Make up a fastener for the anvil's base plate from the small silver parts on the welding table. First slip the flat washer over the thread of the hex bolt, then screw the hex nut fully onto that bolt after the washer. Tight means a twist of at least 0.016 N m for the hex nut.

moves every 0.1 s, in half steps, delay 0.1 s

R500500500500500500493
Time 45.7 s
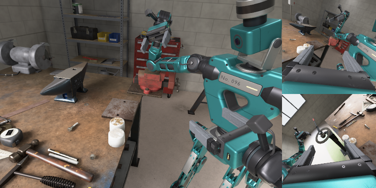C527 R516538429474550417421539548094e528578505 L550563342467507594592480534094e622608300

R493498486496496498500
R481496465488492496481
R467492442482486495500
R459488426475482493483
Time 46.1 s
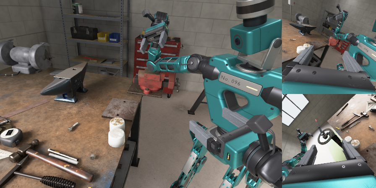C527 R512537422481544412419544539075e528578505 L550563342467507594592480534094e622608300

R453488418473480492500
R452490417473480492490
R444504427478482496500
R436526442487486499500e497446509
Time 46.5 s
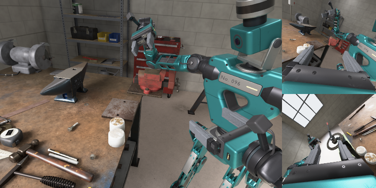C527 R501536404497528404417553518056e527571506 L550563342467507594592480534094e622608300

R432548465499494503500e506432515
R432562486510500508500e522406521
R434570500514502510500e522386514
R432578503520504511500e510402498
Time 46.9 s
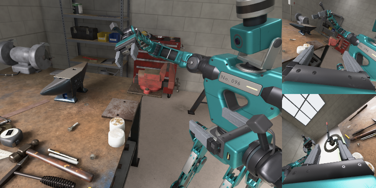C527 R487549400498532405415549519056e530551509 L550563342467507594592480534094e622608300

R429580506521506512500
R430582505522504511500
R431582506522504511500
R431584506522504511500
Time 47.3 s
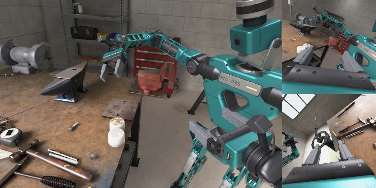C527 R471567402492547412412538529056e526539504 L550563342467507594592480534094e622608299

R430584505521504512500
R431582506524504513500
R430582507524504513500
R430582507522504511500
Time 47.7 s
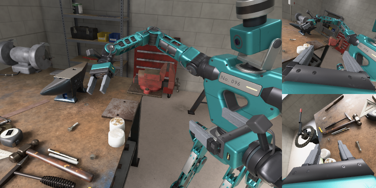C527 R456585403485560422410524536056e518535493 L550563342467507594592480534094e622608299

R430582507521504512500
R431580509521504512500
R431580509522504511500
R431582509522504511500
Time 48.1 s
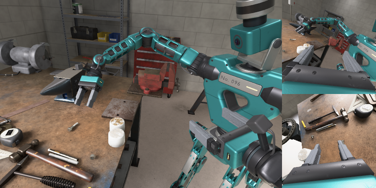C527 R441603405478571433409510541056e510537481 L550563342467507594592480534094e622608299

R437574507520504511500
R453552506513504508500
R472530505508502504500
R488512504504502502500
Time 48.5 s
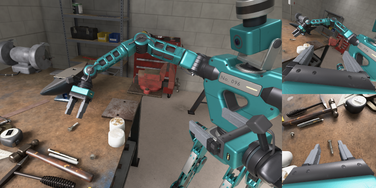C527 R430615406473576441410501543056e504543471 L550563342467507594592480534094e622608299

hold
R500500500
hold
R502506499501498502486
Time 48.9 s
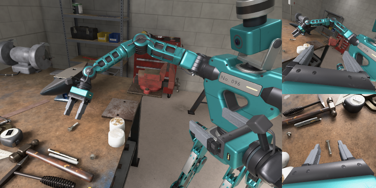C527 R430615406472577442410500543056e504543470 L550563342467507594592480534094e622608299

R504518499503494508500e499498496
R506532498505490514471e495496486
R505542497505490514500e492494471
R504544499504492509481e492492460
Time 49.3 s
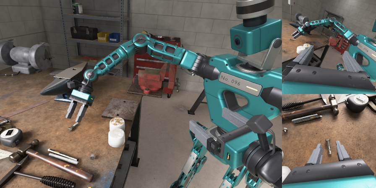C527 R431621406470576442408492538036e503542467 L550563342467507594592480534094e622608300

R503532501503496505500e493490459
R498516501e497490468
Re500492483
hold
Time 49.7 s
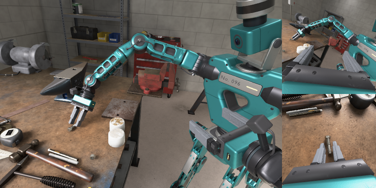C527 R431626406469576443407489536026e502540460 L550563342467507594592480534094e622608300

hold
R500500500500500500474
hold
hold
hold
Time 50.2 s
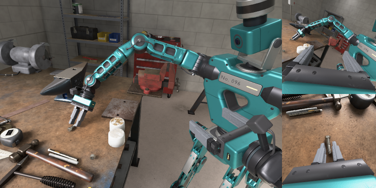C527 R431626406469576443407489536014e502540460 L550563342467507594592480534094e622608300

hold
hold
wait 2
R507470503
R511438505
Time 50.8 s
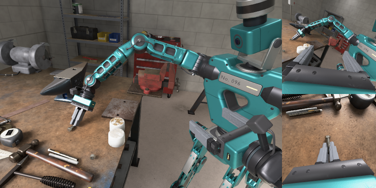C527 R431626406469576443407489536010e503538461 L549563342467507594592480534094e622608300

R512422506
R510430508
R505458504
R503486501
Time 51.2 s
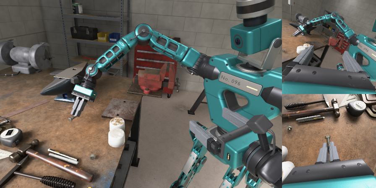C527 R433610408469576443407489536010e507528463 L550563342467507594592480534094e622608300

hold
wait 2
R499498503
R498494508499502498500
R497488517501506497500
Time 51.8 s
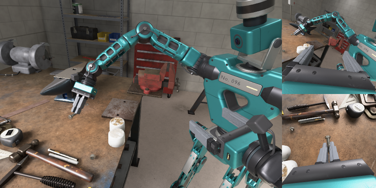C527 R433610408469576443407489536010e507527464 L550563342467507594592480534094e622608300

R497484527501510497500
R499480534501512494500
R499476544499514491500e516482523
R501472550500518490500e519482531
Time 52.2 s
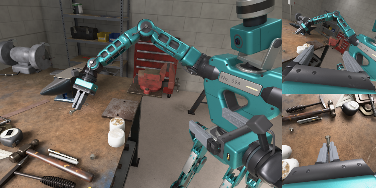C527 R433606415467577446410492543010e510524467 L550563342467507594592480534094e622608300

R505472560501522487500e521480534
R509472566500524486500e525478536
R516474572497528482500e528480541
R522480574496532481500e532482546
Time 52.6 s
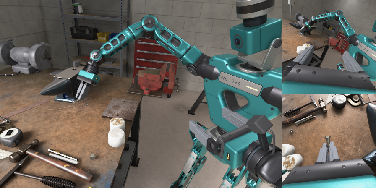C527 R435600428466580451419501558010e516519475 L550563342467507594592480534094e622608300

R530486572494534477500e533488550
R539494563492534474500e533496555
R544504550491534472500e532506556
R548514535488534472500e531516559
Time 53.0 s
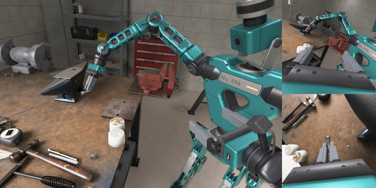C527 R442597443469583455438518576010e523518487 L550563342467507594592480534094e622608300

R550520516486532473500e527530559
R549522497485526474500e522544560
R547522484486522476500e519560560
R544520472484518477500e515576557
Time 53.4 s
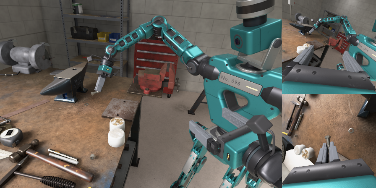C527 R453602445475584451461537584010e529527500 L550563342467507594592480534094e622608300

R541518462484516480500e511590551
R536514458486512483500e505594538
R529510461488508486500e504586527
R523506462489504488500e500570514
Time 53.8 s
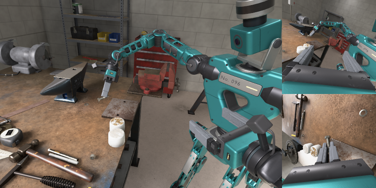C527 R462605437481581444476551582010e531546509 L550563342467507594592480534094e622608299

R521504464490504490500e496552505
R521502464493502490500e493542500
R523500460490502490500e491530497
R525500456490502490500e490526492
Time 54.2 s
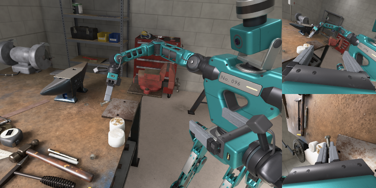C527 R466606429486578439482558579010e530556509 L550563342467507594592480534094e622608300

R526496450490500490500e490528492
R528492446489500488500e486528490
R529488443488500489500e484524487
R531488440488498489500e481518484
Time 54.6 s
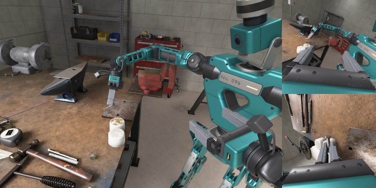C527 R472605417492574433488566574010e527562507 L550563342467507594592480534094e622608300

R531484440489498488500e477512482
R529482441490498490500
R527480445492496491500
R526480453492496491500
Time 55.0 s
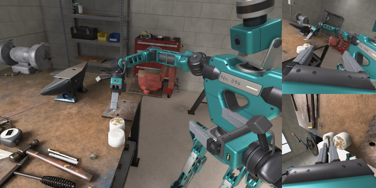C527 R478602404499569427493572569010e522566503 L550563342467507594592480534094e622608300

R523480460493498493500e484502484
R520484466494500495500
R513486474495500496500
R509492484498498497500
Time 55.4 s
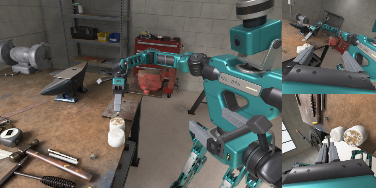C527 R483598396503565424496576565010e520566500 L550563342467507594592480534094e622608299

hold
hold
R500500500
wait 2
L482510510496500508497
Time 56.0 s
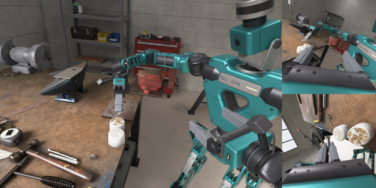C527 R484597394504565424496576564010e519567499 L550563342467507594592480534094e622608299

L463520521493498517493
L447528529488498525500
L441534534486496532493
L436536534484496533500
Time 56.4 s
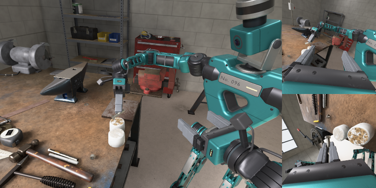C527 R484597394504565424496576564010e519567499 L539569348464508593593500536083e616611304

L436538534484496533495
L438536533484496533500
L440534532486496532496
L440534532486496532500
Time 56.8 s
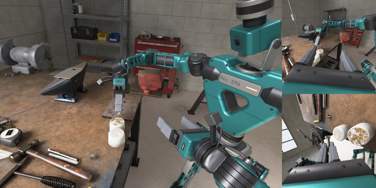C527 R484597394504565424496576564010e519567499 L526577356459509591589527537074e608614311

L438534533484496533496
L441534534484496533500
L440532532484496533496
L440534532484496533500
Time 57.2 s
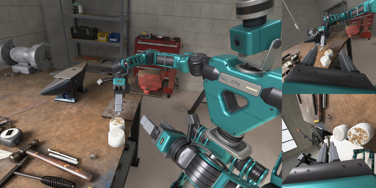C527 R484597394504565424496576564010e519567499 L512584364455508589578552535066e601615319

L440532532484496533495
L439534535484496533500e469498543
L438534533486496532496e469496546
L439534535486496532500
